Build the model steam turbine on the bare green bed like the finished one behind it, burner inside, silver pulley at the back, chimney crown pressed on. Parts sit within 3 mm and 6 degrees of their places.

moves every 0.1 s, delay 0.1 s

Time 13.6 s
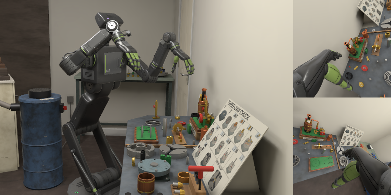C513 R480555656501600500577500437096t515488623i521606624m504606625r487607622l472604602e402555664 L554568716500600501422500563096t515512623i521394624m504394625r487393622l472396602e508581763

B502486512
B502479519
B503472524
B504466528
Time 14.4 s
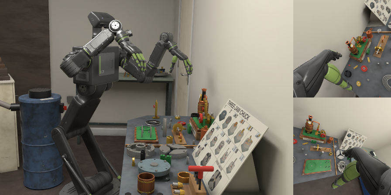C513 R486555644501600500586500448096t515488623i521606624m504606625r487607622l472604602e407555643 L551567715500600501414500551096t515512623i521394624m504394625r487393622l472396602e500581755

B507445547
B508443549
B508441552
B508440552
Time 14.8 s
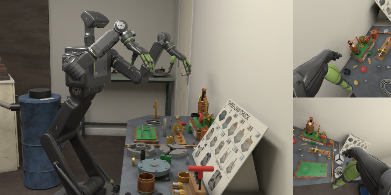C513 R495555633501600500592500461096t515488623i521606624m504606625r487607622l472604602e416555621 L549567712500600501407500538096t515512623i521394624m504394625r487393622l472396602e493581745

B508439552
B508439552
B508441551
B508443549
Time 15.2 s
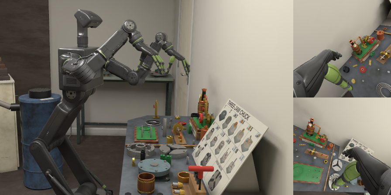C513 R506555622501600501597500476096t515488623i521606624m504606625r487607622l472604602e430555598 L547567709500600501403500523096t515512623i521394624m504394625r487393622l472396602e486581733

B508446547
B507449544
B506453541
B505457537
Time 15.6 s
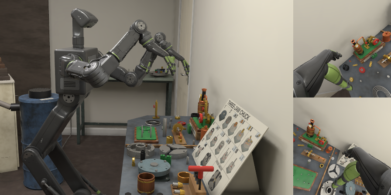C513 R517555614500600501599500490096t515488623i521606624m504606625r487607622l472604602e446555580 L546568706500600501400500509096t515512623i521394624m504394625r487393622l472396602e482581721

B504462533
B503468528
B503474522
B502480517
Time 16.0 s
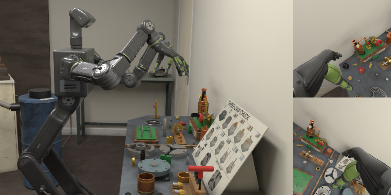C513 R525555610500600501600500499096t515488623i521606624m504606625r487607622l472604602e458555569 L545567704500600501400500500096t515512623i521394624m504394625r487393622l472396602e480581712

B501486512
B501493506
hold
hold
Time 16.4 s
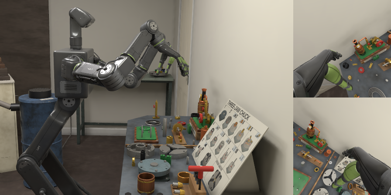C513 R528555609500600501600500502096t515488623i521606624m504606625r487607622l472604602e464555564 L545567703500600501400500497096t515512623i521394624m504394625r487393622l472396602e480581709

hold
hold
hold
R499499500 L499499500
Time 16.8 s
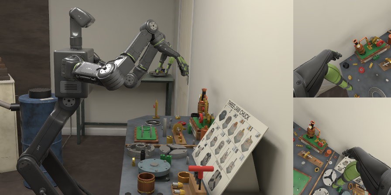C513 R528555609500600501600500502096t515488623i521606624m504606625r487607622l472604602e463555564 L545567704500600501400500497096t515512623i521394624m504394625r487393622l472396602e480581709

Ri499500500m500491500r500498500
Ri497500500m500470494r500475500l501490505
Ri495500500m501447474r501445484l504460505
Ri495500500m502448453r502440459l507438484
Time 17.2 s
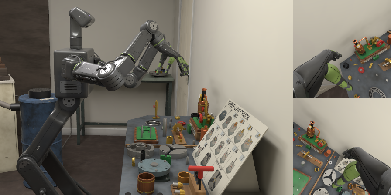C513 R528555609500600501600500502093t515488623i519606624m504586623r487592622l472599605e463555564 L545567704500600501400500497096t515512623i521394624m504394625r487393622l472396602e480581709

Rm502468456r503460446l506447457
Rr501486460l503474455
Rm501499492r501498482l500496472
Rm500500498r500500495l500501491
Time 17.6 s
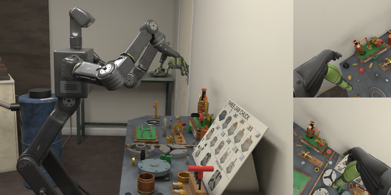C513 R528555609500600501600500502072t515488623i515605624m506543575r490540569l479538566e463555564 L545567704500600501400500497096t515512623i521394624m504394625r487393622l472396602e480581709

Rl501501496
Rl501500498
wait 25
L500497503501501499500
L502494505502502497500
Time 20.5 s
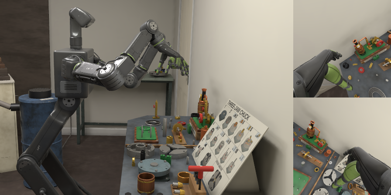C513 R528555609500600501600500502072t515488623i515605624m506544575r490540566l479539560e463555564 L545567704500600501400500497096t515512623i521394624m504394625r487393622l472396602e480581709

L504491508502503495500e504500511
L506489510503505493500e506500517
L507486512505506491500e506500520
L508484513506507490500e506499522
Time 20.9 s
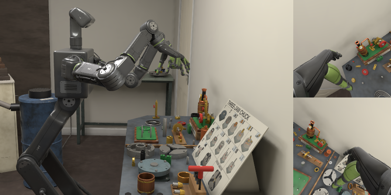C513 R528555609500600501600500502072t515488623i515605624m506544575r490540566l479539560e463555564 L547565706506600505400506502096t515512623i521394624m504394625r487393622l472396602e481581713

L508482515507509490500e507497527
L508481515509510489500e507496529
L507480515510511488500e506496532
L506481515512513488500e505495536
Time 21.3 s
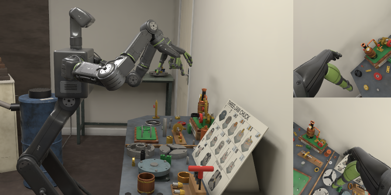C513 R528555609500600501600500502072t515488623i515605624m506544575r490540566l479539560e463555564 L552557712522596515403520516096t515512623i521394624m504394625r487393622l472396602e484580724

L505482515513514488500e503495540
L503485514514515489500e501494543
L500488514515516490500e498493546
L498492514515516492500e495492547
